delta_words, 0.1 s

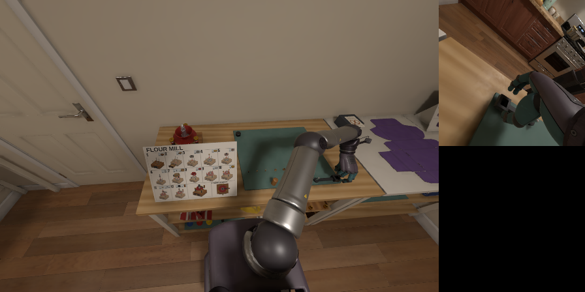R 647 696 392, 0 100 0, 8 0 -100, 46, tips 14 17 124, 24 77 125, 6 77 125, -10 40 66, -21 39 60. Base. Camera 759, 0 76 65, 100 0 0

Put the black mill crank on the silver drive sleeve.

R left 1 down 21 near 1 tipaway 0t500500500i500500500m500500500r500500500l500500500 B500500500
